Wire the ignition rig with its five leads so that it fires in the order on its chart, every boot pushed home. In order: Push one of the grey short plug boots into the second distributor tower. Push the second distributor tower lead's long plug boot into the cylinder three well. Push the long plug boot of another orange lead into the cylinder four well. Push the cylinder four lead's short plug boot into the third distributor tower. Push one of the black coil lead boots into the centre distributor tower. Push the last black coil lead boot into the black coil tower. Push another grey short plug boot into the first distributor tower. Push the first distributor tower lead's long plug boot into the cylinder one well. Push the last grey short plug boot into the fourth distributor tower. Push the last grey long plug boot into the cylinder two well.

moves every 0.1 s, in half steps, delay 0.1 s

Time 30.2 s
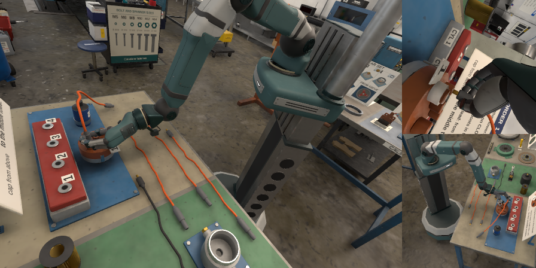C539 R442613361407535514485500401013t516535623i521562625m504564625e523509400

hold
hold
hold
hold
hold
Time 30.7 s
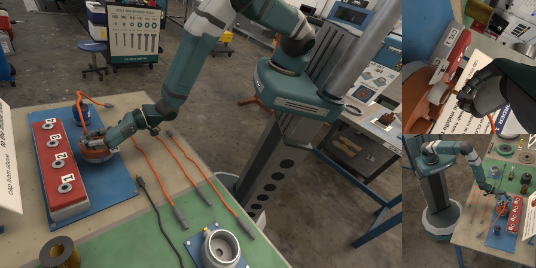C539 R442613361407535514485500401013t516535623i521562625m504564625e523509400

hold
hold
R499506503t501524489i499484494m500491496
R501512506t502529486i499481492m500489495
R501520508500502500500t503530486i499480492m500488495
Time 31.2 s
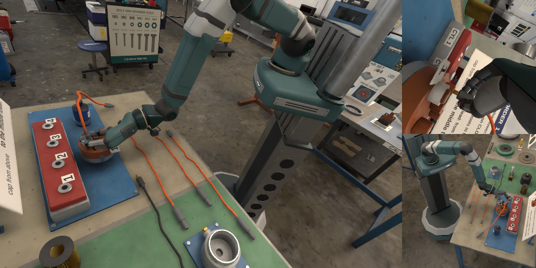C539 R442613361407534514485500401012t515536623i520562625m504564624e523510400

R502524510t503529486
R500528511i501479491
R500532511
R500530509
R499522507
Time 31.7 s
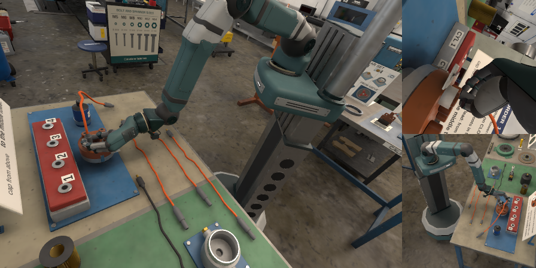C539 R442616362407533514484498401012t513537622i522564625m503564625e522513399

hold
hold
hold
R497520508
hold
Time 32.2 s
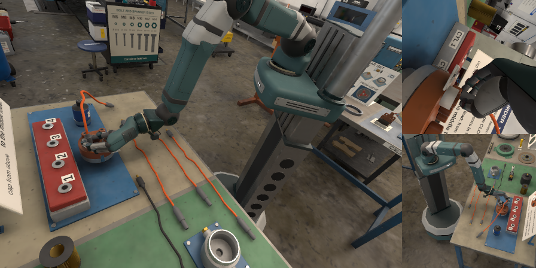C539 R442616362407533514484498401012t513537622i522564625m503565625e522514399

R499516507t503514495i498488496m501494498
R499508503501500497500t500499500i500499500m500499500
R499502503t500498500i501502500m500502500
R498498501500500500500t500496500i501504500m500504500
R505494496t501496500m500504500
R515492489501496502500t500497500i500502500
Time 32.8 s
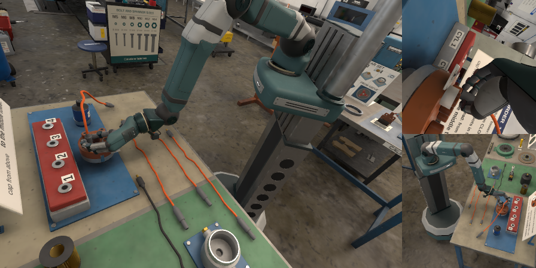C539 R442616362407534514484498401019t512534622i522568625m503568625e522513399

R537484490494498496500t501495501i499500500m500499500
R563474503481502486500t502494502m501499500
R573466527468510477500t502494502i499500500
R563464553461518471500
R541468574460524467500
